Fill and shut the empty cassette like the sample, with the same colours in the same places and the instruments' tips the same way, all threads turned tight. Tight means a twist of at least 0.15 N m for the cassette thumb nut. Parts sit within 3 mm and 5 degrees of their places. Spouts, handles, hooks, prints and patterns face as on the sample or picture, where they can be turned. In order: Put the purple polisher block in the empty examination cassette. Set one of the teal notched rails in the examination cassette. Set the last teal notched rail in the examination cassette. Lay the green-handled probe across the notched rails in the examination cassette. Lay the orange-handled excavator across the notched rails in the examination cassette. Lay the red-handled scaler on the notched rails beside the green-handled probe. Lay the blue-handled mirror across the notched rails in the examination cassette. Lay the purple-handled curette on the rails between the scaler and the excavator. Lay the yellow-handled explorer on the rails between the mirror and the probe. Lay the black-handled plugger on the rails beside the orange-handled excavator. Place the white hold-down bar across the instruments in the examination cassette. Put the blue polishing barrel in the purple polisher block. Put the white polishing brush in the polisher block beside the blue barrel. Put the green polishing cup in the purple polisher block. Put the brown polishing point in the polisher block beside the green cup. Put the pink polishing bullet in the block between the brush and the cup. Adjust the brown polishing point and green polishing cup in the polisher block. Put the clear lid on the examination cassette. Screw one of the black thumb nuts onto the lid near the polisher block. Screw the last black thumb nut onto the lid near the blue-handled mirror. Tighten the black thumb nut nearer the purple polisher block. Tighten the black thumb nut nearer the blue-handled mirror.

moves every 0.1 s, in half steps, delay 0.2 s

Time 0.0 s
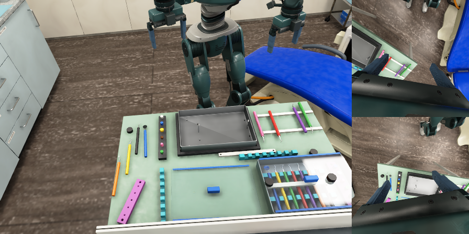C546 R484624468501600500591499542110e427585516 L594642473500600500590500543110e641584531

hold
B501499499
B504496497
B508491493
B513487489
B517483486
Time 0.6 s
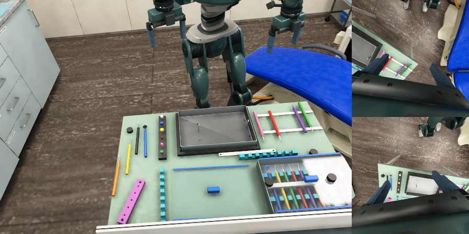C546 R482624468501600500591499542110e427585515 L592642472500600500591500542110e640584529

B521479483
B524475481
B526472478
B529469475
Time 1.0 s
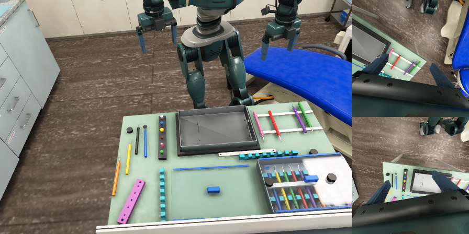C546 R473624460501600500593499537110e420585511 L583642459500600500592500538110e634584516

B531466473
B533464472
B535463471
B536462470
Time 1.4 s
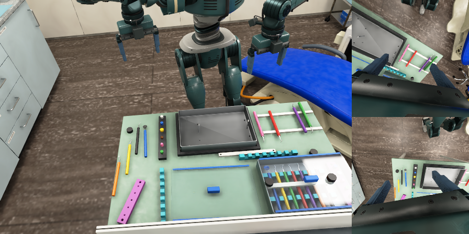C546 R457624448501600500595499530110e408585503 L566642438500600500595500531110e622584493

B536461469
B536461469
B536462469
B535463470
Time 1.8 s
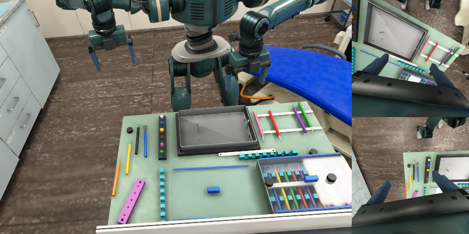C546 R436624435501600500598499521110e393585495 L544642415500600500598500522110e605584465

B533464472
B532466474
B530469475
B527472477
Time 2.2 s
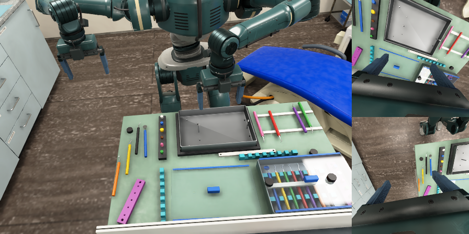C546 R414624425501600500599499512110e377585488 L520642396500600500599500513110e585584439

B523475480
B520478483
B517482486
B514486489
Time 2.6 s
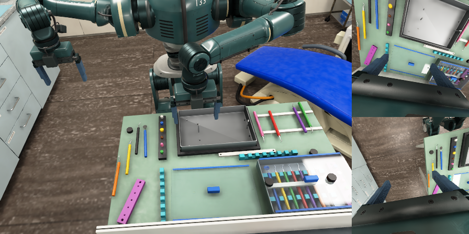C546 R398624418501600500600499506110e364585484 L502642382500600500600500507110e569584420

B509491492
B505495495
hold
hold
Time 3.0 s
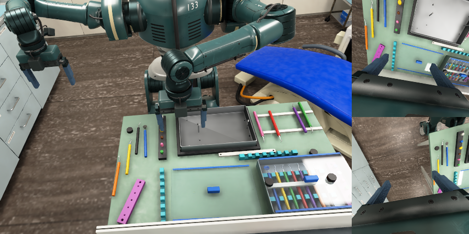C546 R390624416501600500600499503110e358585482 L493642376500600500600500503110e559584411

hold
hold
hold
hold
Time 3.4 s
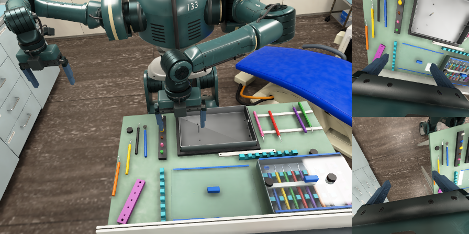C546 R390624416501600499600499503110e357585482 L493642377500600500600500503110e559584411

R507502498500502497500
R515504494497504490500
R525506491498508483500e497510500
R538508487498510476500e497510498
R551508483497514468500e498516493
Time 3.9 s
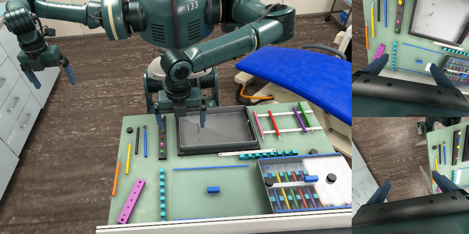C546 R392625415506600498600494500110e357586482 L493642376500600500600500503110e559584411

R560504478498520460500e495526494
R571498474500524454500e495528491
R580490468503528447500
R587480466506532439500
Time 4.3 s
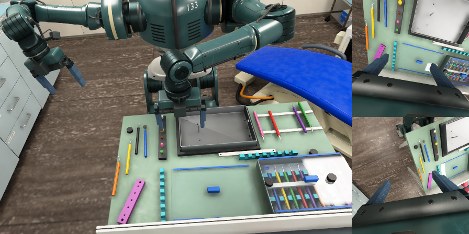C546 R404626411531595495594469488110e356590481 L493642376500600500600500503110e559584411

R589466460511536433500
R588450454516538427500
R583436448525540421500
R572424439535544416500e501546473
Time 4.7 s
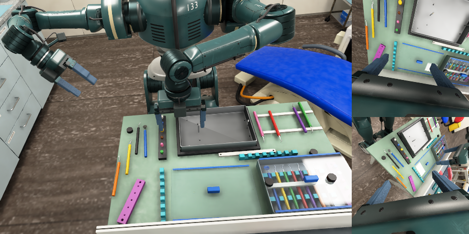C546 R423620404569572489564433464110e356597477 L493642377500600500600500503110e559584411

R558416431546544411500e502538474
R540412422555542409500e505536471
R523416411566538404500e509542462
R504428400574536403500e511544463
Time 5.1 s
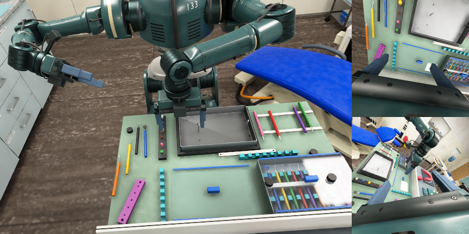C546 R437603390594523477500429430110e356607471 L493642376500600500600500503110e559584410

R489446390583532402500e516542457
R479472383591528401500e519542456
R476504378600522400500e523538450
R481536377607516401500
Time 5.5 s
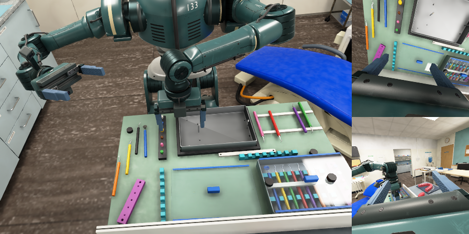C546 R437589368585477452451500413110e359616463 L493642377500600500600500503110e559584411

R495566382613512403500
R512592393616510405500
R533614412618510406500
R551630433618510412500
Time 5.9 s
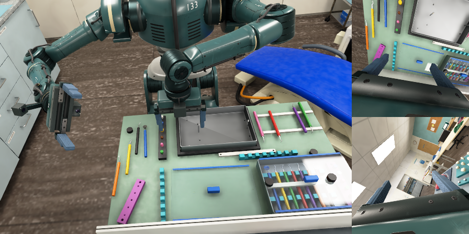C546 R435599342559477422479589459110e365624451 L493642376500600500600500503110e559584411

R566638457618512422500e546510437
R566634477615518432500e545498439
R553624490608526445500e546496444
R536614500599534457500e545492449
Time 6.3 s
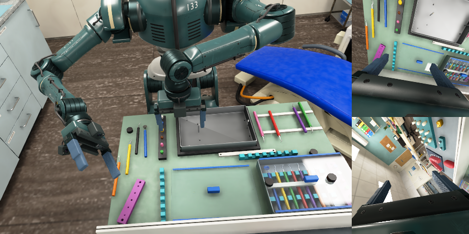C546 R447627329550520416539582542110e374628437 L493642376500600500600500503110e559584411

R518600506590542468500e541486453
R504586511581548477500e541484456
R496572515573550483500e539482462
R490558520567552488500e538478464
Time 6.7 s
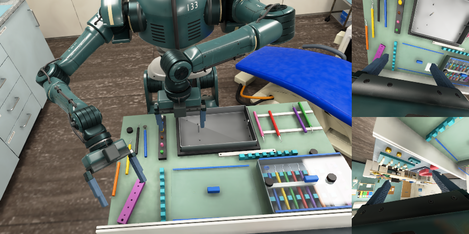C546 R454651330542562434572521566110e384626426 L493642376500600500600500503110e559584411

R486546525560552494500e536476467
R486536527554552499500e536476470
R487526530549550502500e534476473
R488516531542548505500e531478476
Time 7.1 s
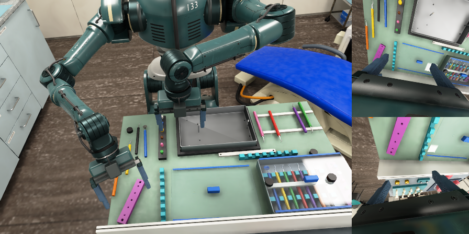C546 R452663334526587458593489535110e392622418 L493642376500600500600500503110e559584411

R488508529538544507500e530482480
R489502527532540507500e529482482
R490498525527536508500e524482486
R492496524523530510500
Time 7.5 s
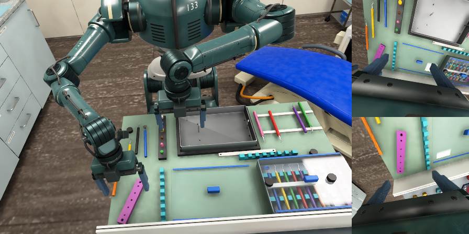C546 R450666341512597481599487497110e399618413 L493642376500600500600500503110e559584411

R493494520518526509500
R493494515515522507500
R496494512511516506500
R497496508506510505500
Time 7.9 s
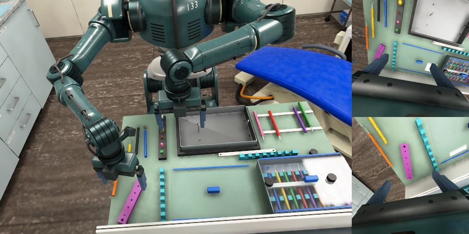C546 R448665346503600495596496474110e404614411 L493642376500600500600500503110e559584411

R499498504503504502500
hold
hold
R500508500500500500460 L512506501500492500460
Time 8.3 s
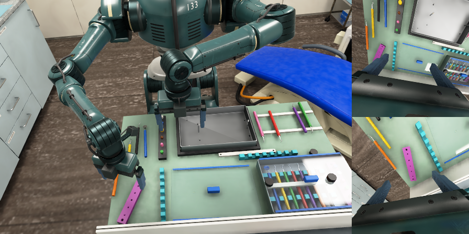C546 R448665347500600500595500467110e406614410 L493642376500600500600500503110e559584411

R499522502500500500460 L529512502500482500460
R499544502500502500460e499512502 L555524504500468500460
R499562502500502500460 L576534506500456500460
R499568502500500500460 L589540508500446500460
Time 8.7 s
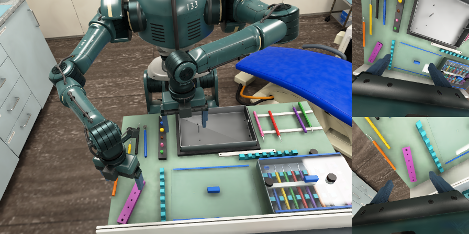C546 R447668347500600500594500467092e406615410 L497644377500600500599500513095e562585411

R499566502500500500468 L597544509500442500460
R499550502 L601546510500440500460
R500530500 L602546508501438498460
R500512500 L601544510501438498467e572512541
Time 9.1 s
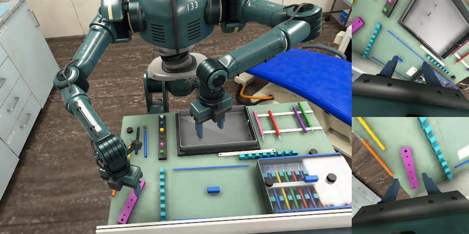C546 R447682348500600500594500466056e407620411 L517653379500600499586500551059e578587416

L601544510500438500500e567510544
L601544510500440500500
R500500500 L601546510500440500500
L602546508500440500500
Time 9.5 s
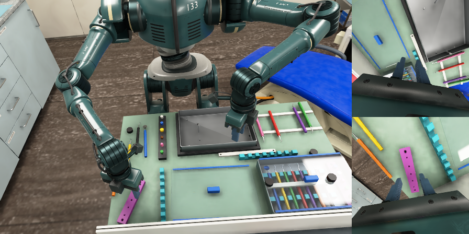C546 R447685348500600500594500466046e407622411 L539663382500600500553500585023e595591425

L599546509501440498500
L585550508501448498500
L566554506500460500500
L539546502500476500500
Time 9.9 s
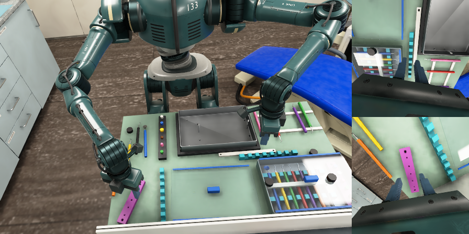C546 R447685348500600500594500466046e407622411 L561673384500600500511500599022e607596436

L514534501
L502518501
hold
hold
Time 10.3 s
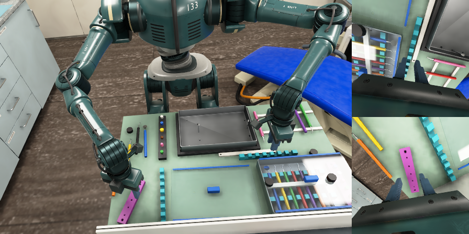C546 R447685348500600500594500466046e407622411 L568682385500600501496499600022e610600440

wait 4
R500506500
R501514498
R500526497
R498534496
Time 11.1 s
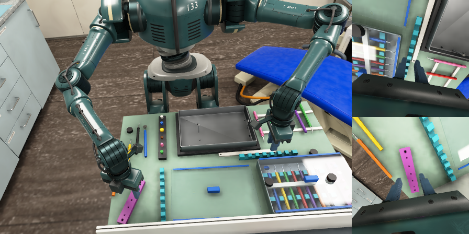C546 R447685348500600500594500466046e408622411 L568682385500600500496500600022e610601440

R500534497
R501530498
R500522500
R498516499
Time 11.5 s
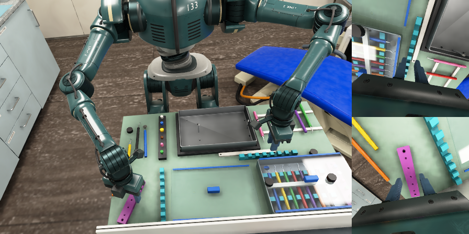C546 R447692347500600500594500466046e410625411 L568682385500600500496500600022e610601440

R500508500
hold
hold
hold
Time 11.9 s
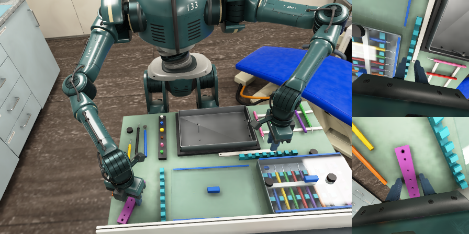C546 R447695347500600500594500466046e411627411 L568682385500600500496500600022e610601440

R500500500500500500460
R500500500500500500460
R500500500500500500460
R500500500500500500465
hold
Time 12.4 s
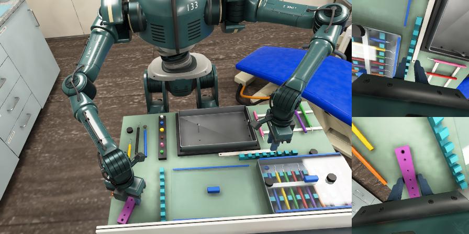C546 R447695347500600500594500466035e411627411 L568682385500600500496500600022e610601440

hold
R500494500
R500482500
R507466508
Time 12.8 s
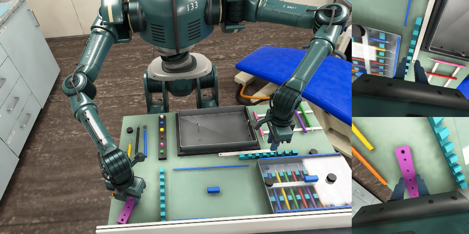C546 R447695347500600500594500466030e411627411 L568682385500600501496499600022e610601440

R517450523500496500500e476476502
R533450546500492500500e469476504 L500500500
R550466569501490498500
R559482581501488498500
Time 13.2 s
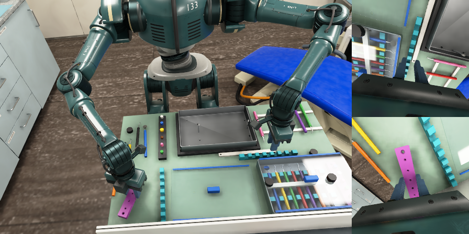C546 R450687350500600500595500468030e408624411 L568682385500600501496499600022e610600440

R562486583503488500500
R564486584502488501500
R564484584500488500500
R564484584501488498500
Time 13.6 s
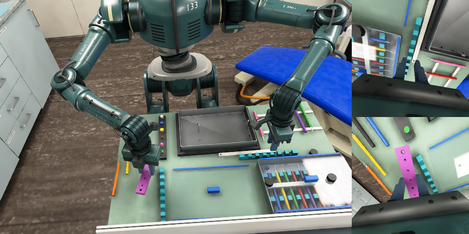C546 R462682368500600500597500477030e402624413 L568682385500600501496499600022e610601439

R562486586503486500500e519500492
R562486583501486498500
R562484583500488500500
R564484584500488500500
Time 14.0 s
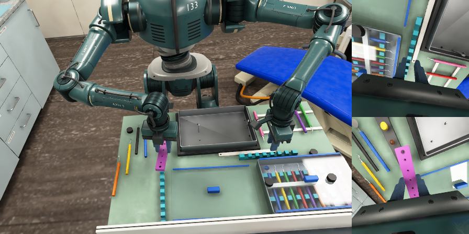C546 R475679387499600500599501487030e405624413 L568682385500600501496499600022e610601439

R564486584501486498500
R561494582503488500500
R557510580502488501500
R547534564500490500500e548518497
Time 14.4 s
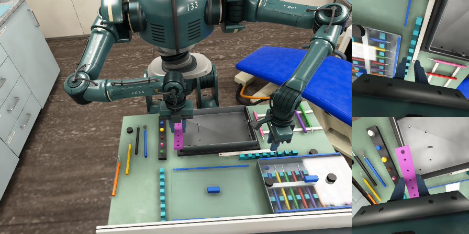C546 R489676405500600500600500496030e413626410 L568682385500600501496499600022e610601439

R528560536
R511564516501498498500
R502548504
R500526500
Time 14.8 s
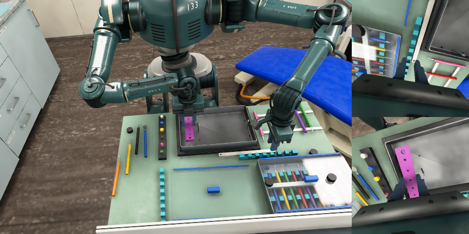C546 R497685417499600501600501501030e422631410 L568682385500600500496500600022e610600439

hold
hold
hold
hold
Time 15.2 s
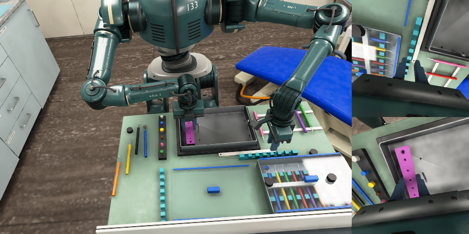C546 R497690417500600501600500502030e422634411 L568682385500600501496500600022e610600439

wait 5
R497502500 L498510499
R493506500 L497520498
R492514501 L496530499
R494518501 L496536499498502499500
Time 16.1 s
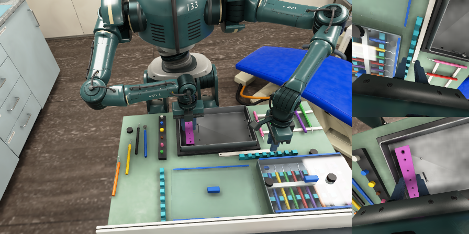C546 R497691417500600501600500502030e422634411 L567684385500600501496499600022e610601439

R497516500 L497536500e491510488
R500512500 L498532499e493506492
L500526500e495506494
L500520500
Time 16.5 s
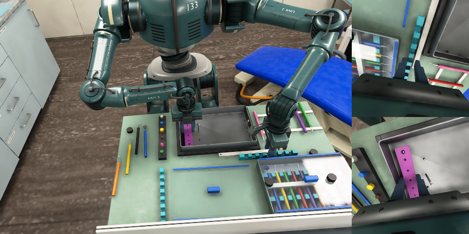C546 R496694417500600501600500502030e421635412 L567691385501600500497500600022e608603437

L500510500
hold
L500500500
hold
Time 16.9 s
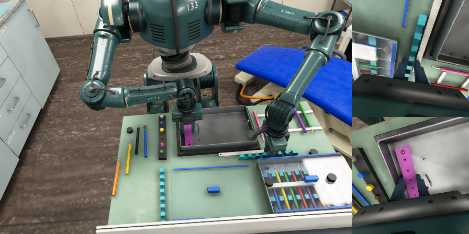C546 R496694417500600501600500502030e421636412 L567695385501600500497500600022e607605436

hold
R499502502
hold
R499504502
hold
hold
R500500500
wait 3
R500500500500500500510 L500500500500500500478
R500500500500500500503
hold
hold
